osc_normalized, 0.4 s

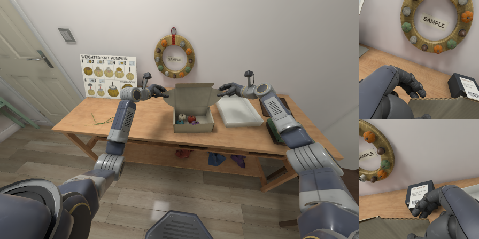R 754 -152 996, 13 81 -57, 99 -16 0, 28, tips 15 26 124, 24 68 125, 6 69 125, -10 40 66, -21 39 59. L 705 165 995, 37 -73 -57, -89 -45 0, 28, tips 15 -25 124, 23 -68 125, 6 -69 125, -10 -40 66, -21 -39 59. Base. Camera 115 10 1399, 69 9 -72, 12 -99 0

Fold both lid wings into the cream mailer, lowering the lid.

[-0.003, 0.003, 0.002, 0.000, 0.000, 0.000, 0.62, -0.002, 0.026, -0.002, -0.002, -0.031, -0.002, 0.000, -0.032, -0.002, 0.000, 0.000, 0.000, 0.000, 0.000, 0.000, 0.000, 0.000, 0.000, 0.000, 0.000, 0.000, 0.61, -0.001, -0.026, 0.000, 0.002, 0.029, 0.003, 0.000, 0.034, 0.000, 0.000, 0.000, 0.000, 0.000, 0.000, 0.000, 0.000, 0.000, 0.000]
